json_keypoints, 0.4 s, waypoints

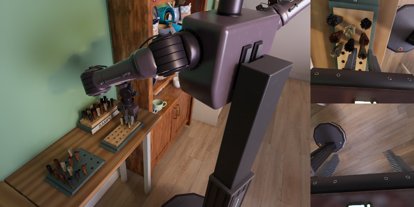R 193 -590 490, 0 0 -100, 0 -100 0, 110. L 465 149 81, 0 0 -100, -92 -39 0, 23. Base. Camera -357 597 839, 65 -50 -56, -61 -79 1
{"right": {"points": [192.9, -590.1, 610.2, 192.6, -524.8, 490.4, 192.6, -654.8, 490.1]}, "left": {"points": [464.9, 148.8, 200.7, 445.5, 140.3, 80.7, 485.0, 157.1, 80.8]}, "base": [0.0, 0.0, 0.000]}

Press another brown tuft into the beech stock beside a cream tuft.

{"right": {"points": [192.5, -590.0, 610.2, 192.4, -524.8, 490.3, 192.4, -654.8, 490.2]}, "left": {"points": [465.3, 149.0, 210.4, 440.9, 138.5, 90.4, 489.6, 159.2, 90.3]}, "base": [0.1, 0.0, 0.000]}
